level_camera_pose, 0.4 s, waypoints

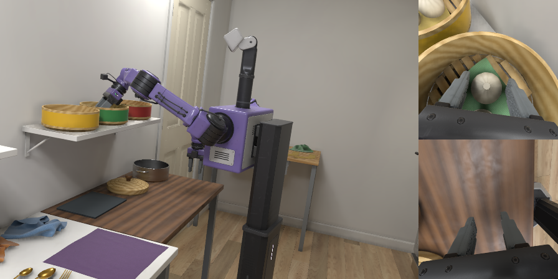R -15 551 2038, 0 100 0, 95 0 -30, 44. L -465 244 1698, -55 78 -29, -46 0 89, 64. Base. Camera 1457, 2 18 98, 99 -11 0
R496638759500600500595500470044 L384561675445578471454500589064 B500500500

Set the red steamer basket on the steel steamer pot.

R493627758500600500597500474044 L385552675
